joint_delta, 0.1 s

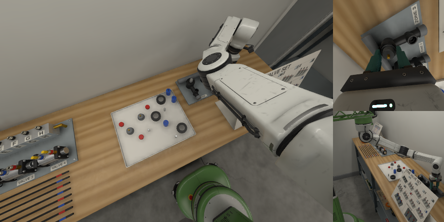R joints 10 57 67 54 -51 -87 -128, 783 -386 80, 0 0 -100, -94 34 0, 43. Torso joints 593. Base. Head -28 68. Camera 493 168 628, 33 -18 -93, -47 -88 0

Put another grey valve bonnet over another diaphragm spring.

R488511495536495467487503 B500500500 E500499
